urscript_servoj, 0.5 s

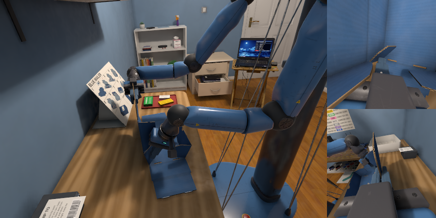R joints 9 30 60 77 -98 -93, 605 -82 214, 1 97 -23, 100 0 3, 8. L joints -10 4 95 7 -71 -85, 554 107 56, 45 -19 -87, -89 3 -46, 0. Torso joints 694. Base. Camera 549 636 565, -8 -86 -50, -99 14 -7
servoj([0.1586, 0.5197, 1.0518, 1.3413, -1.7154, -1.6310]) # right
rq_move(235) # right
servoj([-0.1725, 0.0656, 1.6622, 0.1205, -1.2348, -1.4848]) # left
rq_move(255) # left
set_torso([0.694])
set_base([0.000, 0.000, 0.0000])

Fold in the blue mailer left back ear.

servoj([0.1559, 0.5065, 1.0653, 1.3537, -1.6943, -1.6361]) # right
rq_move(255) # right
servoj([-0.2496, 0.1446, 1.5609, 0.0744, -1.1655, -1.4108]) # left
set_base([0.000, 0.000, 0.0007])
